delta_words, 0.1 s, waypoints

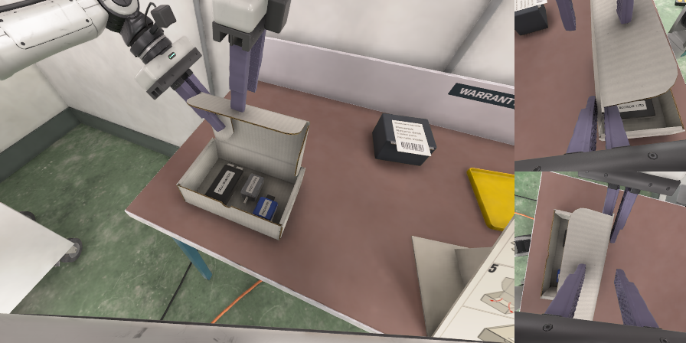R -22 243 353, -11 99 10, 35 -6 94, 46. L -81 342 391, 60 77 -23, -37 1 -93, 10. Head 3 53. Camera 494, 0 80 60, 100 0 0

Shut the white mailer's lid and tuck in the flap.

R left 3 down 29 near 4 tipright 9 open 2 L down 1 away 4 tipnear 1 ccw 1 open 40 E500500
